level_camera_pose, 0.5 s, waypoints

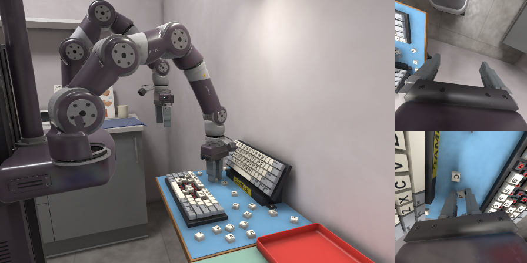R 54 352 816, 0 100 0, -70 0 -71, 24. L -149 192 1032, 0 100 0, -44 0 90, 94. Base. Camera 369, 0 22 98, 100 2 0
R514588454500600500430500429024 L463548508500600500456500590094 B500500500

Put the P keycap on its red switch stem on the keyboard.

R513588454500600500430500429014
